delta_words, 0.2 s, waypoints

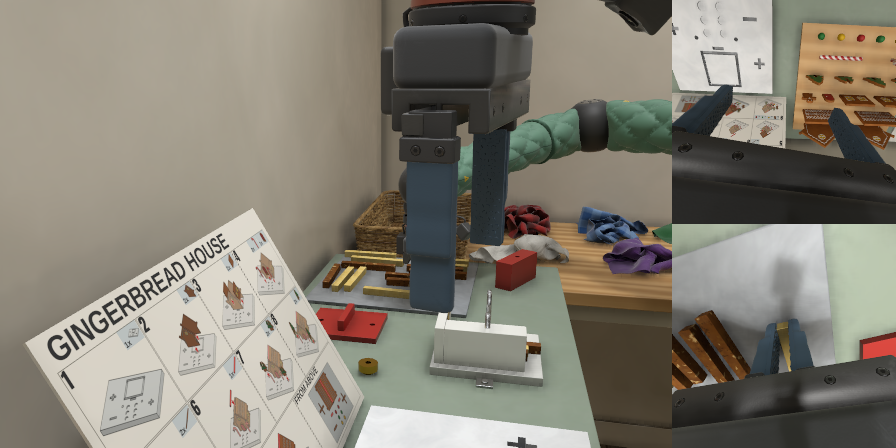R 154 431 1121, 0 100 0, -32 0 -95, 12. L 71 106 340, 0 100 0, -43 0 -90, 110. Base. Camera 453, 0 25 97, 100 2 0

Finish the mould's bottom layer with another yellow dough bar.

R up 5 near 1 close 1 L right 0 B500500500
